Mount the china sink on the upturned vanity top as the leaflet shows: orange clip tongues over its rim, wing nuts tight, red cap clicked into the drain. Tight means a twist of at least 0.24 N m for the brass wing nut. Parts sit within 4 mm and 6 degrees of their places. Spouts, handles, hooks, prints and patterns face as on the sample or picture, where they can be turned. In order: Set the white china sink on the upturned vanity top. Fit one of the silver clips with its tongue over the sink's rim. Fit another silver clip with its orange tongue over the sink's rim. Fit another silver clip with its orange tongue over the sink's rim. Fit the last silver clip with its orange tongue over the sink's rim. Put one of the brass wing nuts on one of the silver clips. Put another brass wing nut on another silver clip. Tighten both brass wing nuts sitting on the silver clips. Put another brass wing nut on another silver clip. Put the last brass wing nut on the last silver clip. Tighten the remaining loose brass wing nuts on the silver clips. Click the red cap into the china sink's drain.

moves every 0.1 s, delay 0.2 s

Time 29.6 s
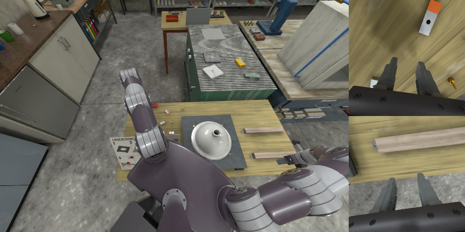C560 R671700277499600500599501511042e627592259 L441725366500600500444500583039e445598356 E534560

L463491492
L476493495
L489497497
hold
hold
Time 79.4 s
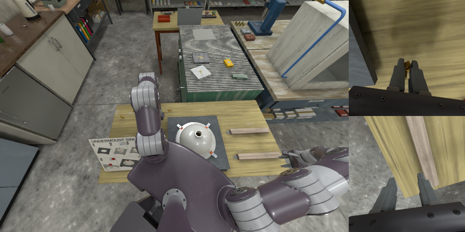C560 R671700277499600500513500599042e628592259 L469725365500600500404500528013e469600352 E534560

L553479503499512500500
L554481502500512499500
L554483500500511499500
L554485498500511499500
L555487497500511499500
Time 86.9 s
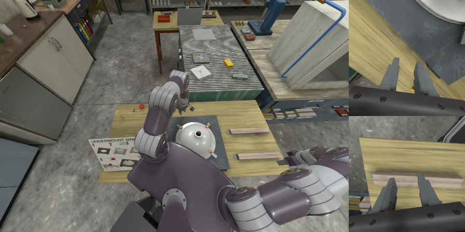C560 R671700277499600500405499468042e627592259 L515717382501600500424500435031e504597351 E534560

R499499499500480499500 L479502511500481500500
R499499500501480499500 L478502511500481500500
R499499500500480500500 L478502511500480500500
R499498499500480500500 L478501511500480500500
R499499499500480500500 L478501511501481500500
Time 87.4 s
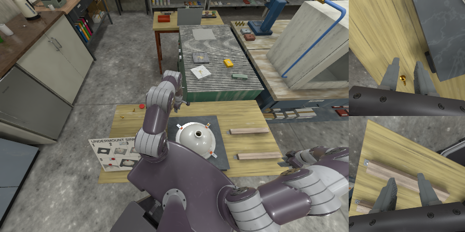C560 R671701277499600500423499436042e627592259 L505718388501600499451500413031e496600354 E534560

R499499499500484500500 L478501511501481501500
R499499500500492500500 L479502511500481501500
L479502511500481500500
L480502510500482500500
L483501509501485500500
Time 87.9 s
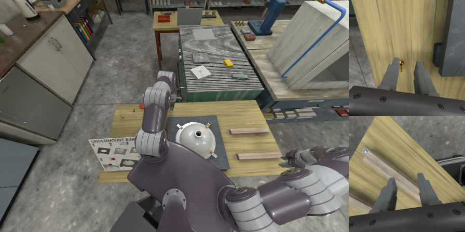C560 R671700277499600500442499419042e627592259 L494719394500600499484499401031e489603357 E534560

L488500506500489500500
L493499503500494500500
L497499500
hold
hold
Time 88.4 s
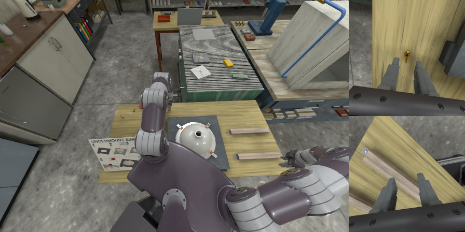C560 R671700277499600500441499419042e627592259 L488720398501600499505499400031e484605358 E534560

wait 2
L500500499
hold
L500499498
hold
L500499499
hold
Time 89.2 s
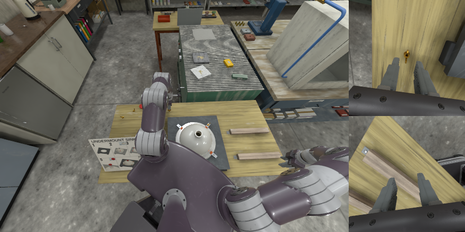C560 R671700277499600500441499419042e627592259 L488720398500600500505499400031e484605358 E534560

L499503500500499500500
L499508499
R499499499 L499516499
L500521499501499500500
L499524499
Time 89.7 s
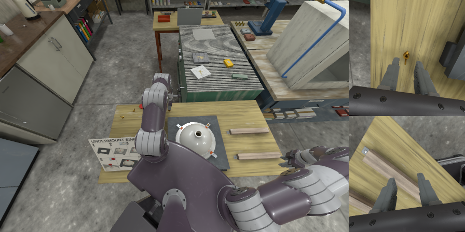C560 R671700277499600500441499419042e627592259 L488722398500600499505499400031e484607358 E534560

L499523499
L499519499
L500513499
L500507499
hold
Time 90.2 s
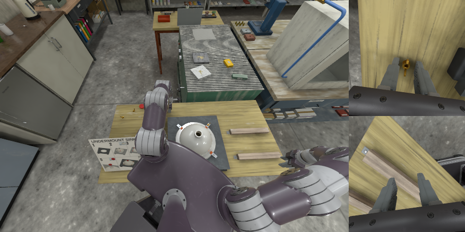C560 R671700277499600500441499419042e627592259 L488733397500600500506500400031e484618358 E534560

hold
hold
L499499499500500500469
hold
hold
hold
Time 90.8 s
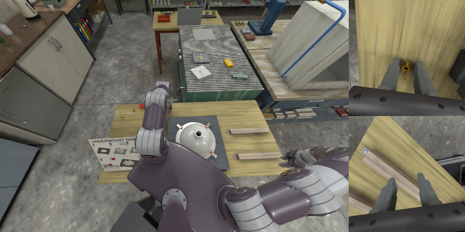C560 R671700277499600500441499419042e627592259 L488735397500600500506500400031e484620358 E534560

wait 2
R492499505500497500500 L500492500
R482500511500494500500 L500484498500499500500
R469501521500490500500 L504476490500497500500
R459502528500487500500 L509472479500494500500
R454502532500486500500 L515473466500490500500
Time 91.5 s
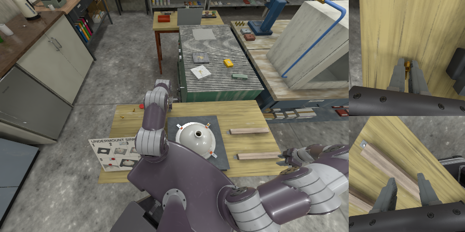C560 R666701280499600500446499416042e626590261 L488731397500600500507500400013e484617358 E534560

R453503533501485500500 L520477455499487500500
R453503533501485500500 L523479449499486500500
R453503533500485500500 L523480448499486500500
R453503532500485500500 L523480449499485499500
R452503533501484501500 L523480449499485499500e522475475
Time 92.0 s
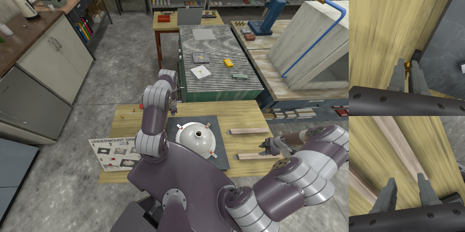C560 R643702297500600499469499405042e616585274 L497719377500600501527501404013e491597353 E534560

R452503533501484501500 L523481449499485500500
R452503533500485501500 L521484452499487500500
R453503533500485500500 L515497466499491500500
R453503534501485500500e482503516 L508511481499495500500e510511492
R453503535501485500500e484503514 L503516493e504517496
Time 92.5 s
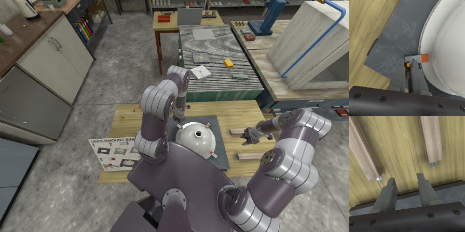C560 R621704312500600499494499400042e602584288 L508710355500600501548501412013e502584341 E534560

R452503535500485500500e467506523 L500512498e501513496
R452502535500484500500e466509522 L500506499
R452502533500484500500e465510519
R453503533501485501500e467512516
R453503533501485501500e468515515
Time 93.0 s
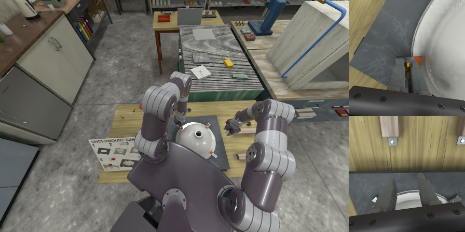C561 R595706332500600499524499403042e585587300 L510716350500600500552500415013e505590338 E534560

R454503534501485501500e468516513
R455505532500486501500
R467511523500489501500
R480516514501493500500
R492516506
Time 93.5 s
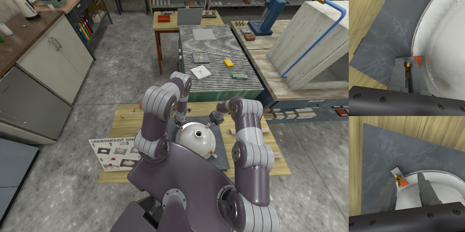C561 R572709349500600498548499412042e568594307 L511716350500600500552500415013e505590338 E534560

R499512501
R501506499
hold
hold
hold
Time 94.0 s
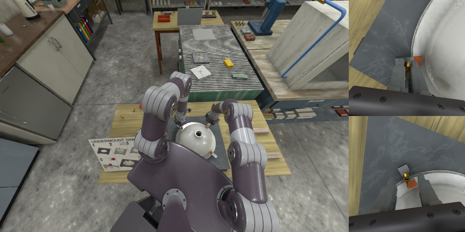C561 R569715351500600499552499414042e564602309 L510716350500600500552500415013e505590338 E534560

hold
hold
R501499498
hold
R501499499
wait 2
R500503498 L500500499
R501508498500500501500 L500502498
